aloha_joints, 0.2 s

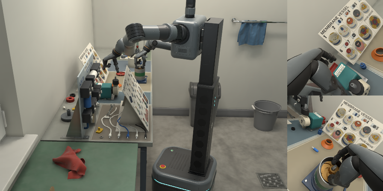R joints -4 37 -17 124 43 -67 2, 467 -181 119, -9 13 -99, 84 54 -1, 17, tips 16 23 124, 25 69 125, 6 44 75, -13 40 67. L joints 80 83 -107 131 31 -50 94, 529 200 211, 1 -1 -100, -100 0 -1, 67, tips 17 10 123, 29 -102 125, 6 -44 75, -13 -40 66. Torso joints 752. Base. Camera -447 2035 949, 34 -85 -41, -93 -37 1
[1.393, 1.447, -1.859, 2.281, 0.538, -0.876, 1.639, 0.70, 0.017, 0.010, 0.123, 0.029, -0.102, 0.125, 0.006, -0.044, 0.075, -0.013, -0.040, 0.066, -0.066, 0.650, -0.302, 2.160, 0.759, -1.177, 0.034, 0.18, 0.016, 0.023, 0.124, 0.025, 0.069, 0.125, 0.006, 0.044, 0.075, -0.013, 0.040, 0.067, 0.752, 0.000, 0.000, 0.000]

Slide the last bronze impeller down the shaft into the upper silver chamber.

[1.395, 1.446, -1.859, 2.278, 0.543, -0.875, 1.636, 0.70, 0.017, 0.010, 0.123, 0.029, -0.103, 0.125, 0.006, -0.044, 0.074, -0.013, -0.040, 0.066, -0.071, 0.643, -0.315, 2.137, 0.751, -1.161, 0.024, 0.18, 0.017, 0.023, 0.123, 0.025, 0.071, 0.125, 0.006, 0.044, 0.075, -0.013, 0.040, 0.066, 0.752, 0.000, 0.000, 0.000]
